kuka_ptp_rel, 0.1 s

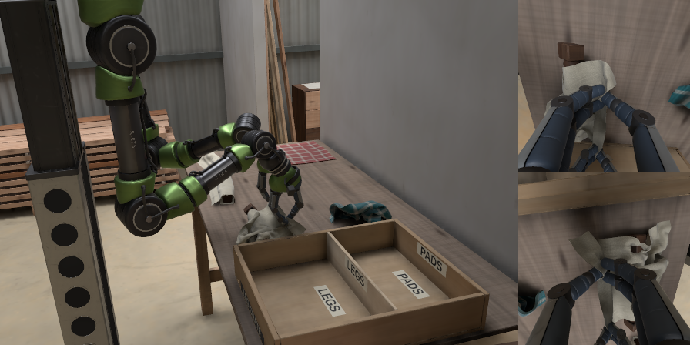R joints -17 -7 119 -12 -75 -163, 460 -129 94, -1 0 -100, -100 2 1, 0, tips 0 -8 145, 12 4 145, -12 4 146. L joints -34 1 111 -21 -79 -148, 464 8 100, 0 0 -100, 100 0 0, 0, tips 0 5 147, 12 -7 147, -12 -5 148. Torso joints 707. Base. Camera 96 -1283 685, 23 91 -35, 96 -26 -4

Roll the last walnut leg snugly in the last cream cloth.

R: PTP_REL {A1 0.05, A2 0.21, A3 -0.77, A4 0.00, A5 0.56, A6 0.07}
L: PTP_REL {A1 0.11, A2 0.10, A3 -0.91, A4 0.00, A5 0.79, A6 0.19}
